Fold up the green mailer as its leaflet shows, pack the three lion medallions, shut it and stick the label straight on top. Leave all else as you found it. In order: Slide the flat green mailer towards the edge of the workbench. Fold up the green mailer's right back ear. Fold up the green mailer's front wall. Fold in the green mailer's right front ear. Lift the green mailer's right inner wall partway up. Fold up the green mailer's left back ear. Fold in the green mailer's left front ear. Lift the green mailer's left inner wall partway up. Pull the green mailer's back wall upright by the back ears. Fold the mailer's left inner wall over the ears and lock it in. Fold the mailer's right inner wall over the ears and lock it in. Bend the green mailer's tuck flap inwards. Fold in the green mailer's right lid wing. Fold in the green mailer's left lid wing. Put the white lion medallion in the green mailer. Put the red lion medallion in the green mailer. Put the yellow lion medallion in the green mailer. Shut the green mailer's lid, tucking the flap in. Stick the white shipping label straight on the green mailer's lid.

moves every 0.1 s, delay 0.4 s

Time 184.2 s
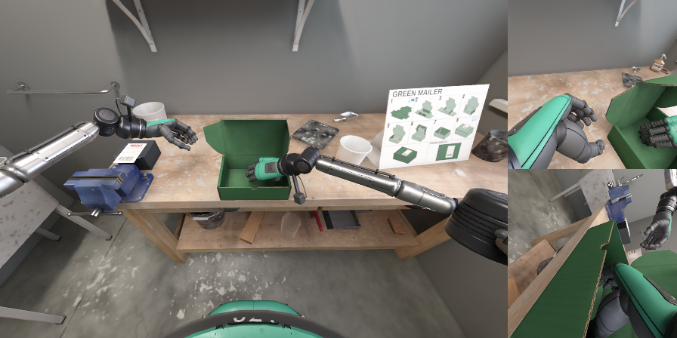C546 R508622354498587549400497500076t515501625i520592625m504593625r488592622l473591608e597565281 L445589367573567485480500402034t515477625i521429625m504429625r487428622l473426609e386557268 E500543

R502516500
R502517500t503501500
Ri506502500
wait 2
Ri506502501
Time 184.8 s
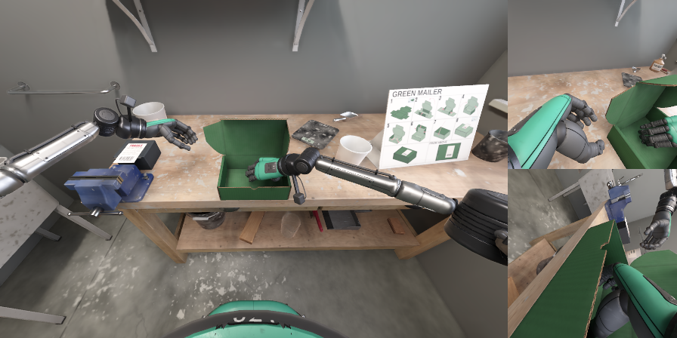C546 R508622354498587549400497501076t515501624i520592625m504593625r488592622l473591608e597566281 L445589367573567485480501402034t515477625i521429625m504429625r487428622l473426609e386557269 E500543

hold
Rt504502501
L507508507499500498500
Ri506503500 L521518515498501494500
L531524516498501494500
L532522508499500497500
L525517496500497500500
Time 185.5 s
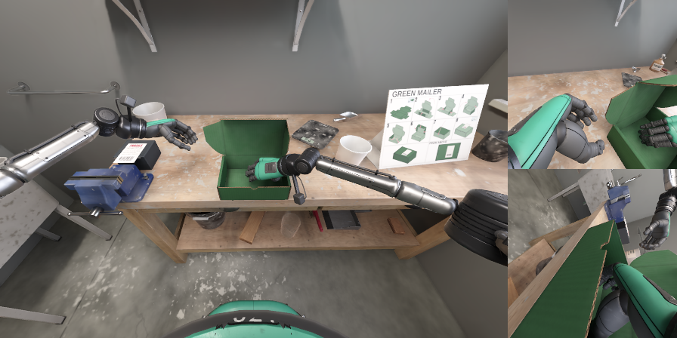C546 R508622354497587549400496501076t515501624i521592626m504593625r488592622l473591608e597566281 L445589367573567485480501402034t515477625i521429625m504429625r487428622l473426609e386557269 E500543

Rt504502500 L516510484501495502500e485495485
Ri506503500 L509507479502493505500
L507505479504491509500
L509504481506492511500
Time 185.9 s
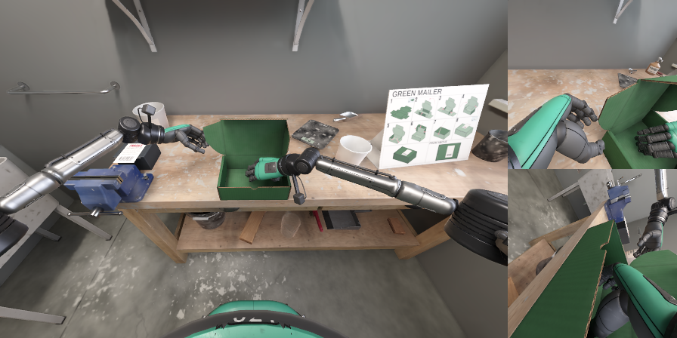C546 R507621354497587549400497501076t515501625i521592626m504593625r488592622l473592608e597566281 L457596371577562483479500402034t515477625i521429625m504429625r487428622l473426609e393563274 E500543

L511503484508493512500
Ri506504499 L513503488508494513500i500504500
L514502492508495515500i500505500
L515501496508495516500i500506499
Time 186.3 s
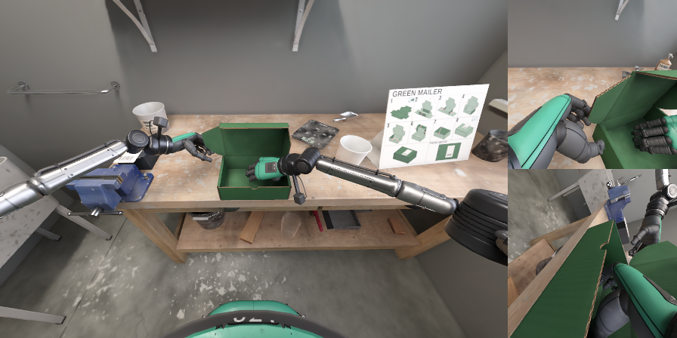C546 R508621354497587549400496501076t515501624i521592626m504593625r488592622l473592608e598566281 L462599363573568494489503401035t515477625i521426626m504429625r487428622l473426609e385558267 E500543

Rt504503501 L515501498509495515500i500507499
Ri506504500 L514501500511495514500i500507499
L513500502512495513500i501507499
L513500503513495513500
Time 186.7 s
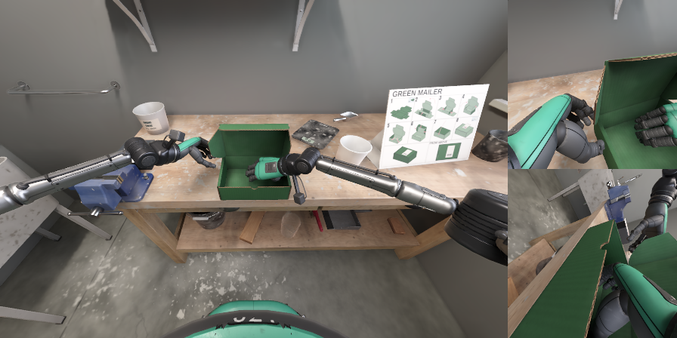C546 R508621354498587549400497501076t515501624i521592625m504593625r488592622l473592608e598566281 L465600357558581511498515401036t515478625i521425626m504429625r487428622l473426609e382554264 E500543

L513501504513496513500
L512502505513495512500i501501500
Ri506504501 L512503507514495511500i501499500
Rt504503500 L512504509515495510500
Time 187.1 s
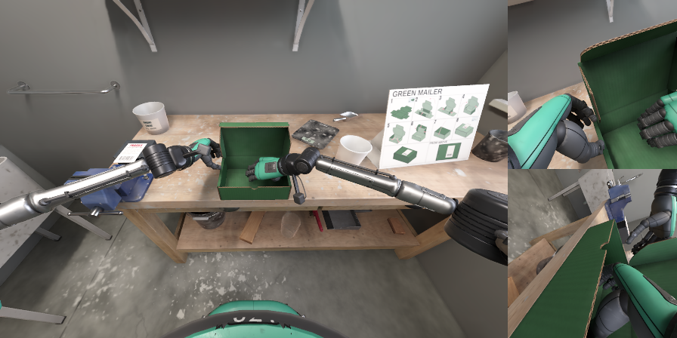C546 R508621354498587549400497501076t515501625i521592625m504593625r488592622l473592608e597566281 L470600357539588529502531405033t515478625i520430625m504429625r487428622l473426609e385560266 E500543

L511504510516494509500i501497501
L510505512516494508500i501496501
L508506514514494507500i501495501
L507506514512495505500i500495501
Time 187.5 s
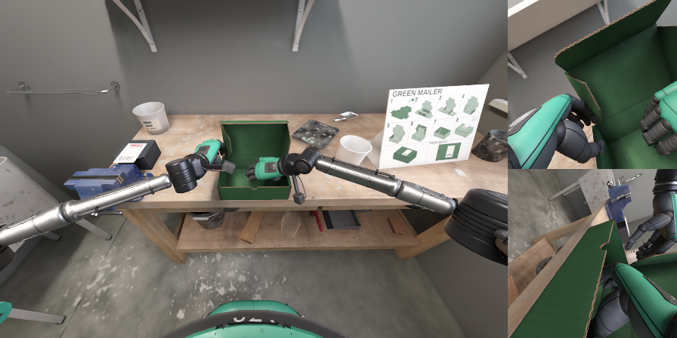C546 R508621354498587550400497501076t515501625i521592625m504593625r488592622l473592608e597566281 L474599358521585549501550413032t515478625i521433625m504429625r487428622l473426609e391567269 E500543

L505505513509497503500i500495501e514507507
L501503507502499501500i500494501
Rt504502501i507504499 L496500496494501498500
L491497487488504496500
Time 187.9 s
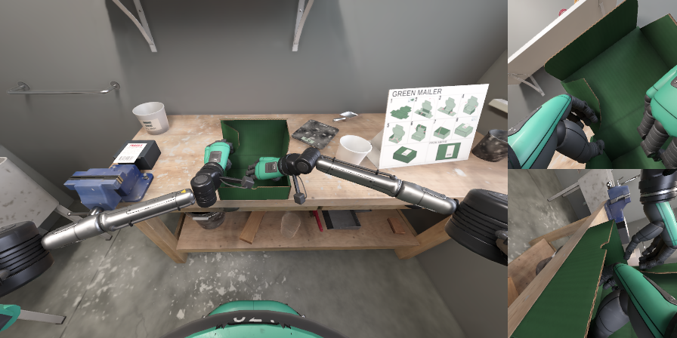C546 R508621354497587550400496501076t515502624i521592626m504593625r488592622l473592608e597566281 L478600362508574566501567425032t515478625i521433625m504429625r487428622l473426609e399575271 E500543

L486494484485507494500i500496500
L481492484485509494500
Rt504502500 L478491484486510494500
R501509500 L475489481488510496500i500501500
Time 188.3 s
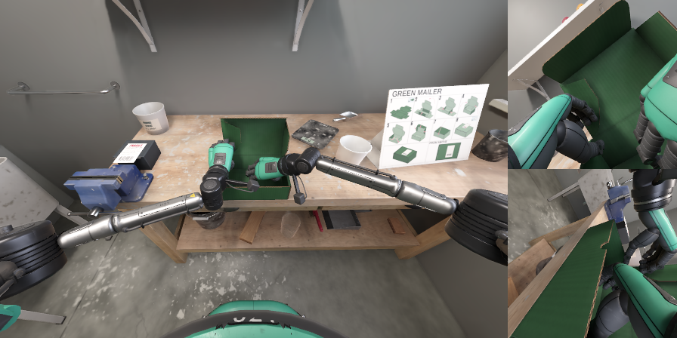C546 R508621354497587549400496501076t515502624i521593626m504593625r488592622l473592608e597566281 L479601364504569572501572431034t515478625i521430625m504429625r487428622l473426609e401576272 E500543

R501493500 L471486475491511499500i500503500
R500483499t503500500i505502500 L475488475494509501500
R500485500t499499500i500499500 L487493485i500502500
R501494499t497498500i495497500 L498498495499501501500
